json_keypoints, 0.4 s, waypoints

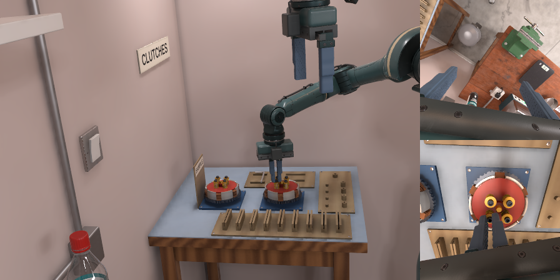R 409 -420 86, 0 0 -100, -99 14 0, 9. L 516 213 537, 0 0 -100, 0 100 0, 110. Base. Camera 823 1022 724, -14 -94 -31, -98 18 -9
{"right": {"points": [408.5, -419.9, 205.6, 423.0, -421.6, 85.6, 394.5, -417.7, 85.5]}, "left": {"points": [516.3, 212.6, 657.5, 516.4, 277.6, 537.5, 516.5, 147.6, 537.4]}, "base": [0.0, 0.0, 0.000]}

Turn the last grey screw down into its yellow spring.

{"right": {"points": [408.6, -419.5, 205.8, 413.5, -428.4, 85.8, 404.3, -410.6, 85.7]}}
